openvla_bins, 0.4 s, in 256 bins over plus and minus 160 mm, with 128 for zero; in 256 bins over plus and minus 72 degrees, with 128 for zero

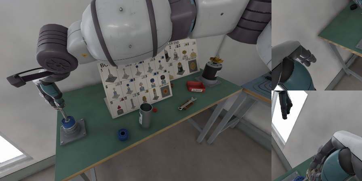R -302 44 438, -6 78 62, -83 -38 40, 8, tips 21 43 153, 34 71 155, 9 72 154. L -545 148 342, 0 81 59, 11 59 -80, 119, tips 21 14 152, 30 -130 154, 6 -130 154. Base. Camera 494, 0 -80 -60

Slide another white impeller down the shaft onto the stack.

128 134 132 128 128 128 0 128 128 128 128 128 128 128 128 128 128 128 128 128 128 128 255 128 128 128 128 128 128 128 128 128 128 128 128
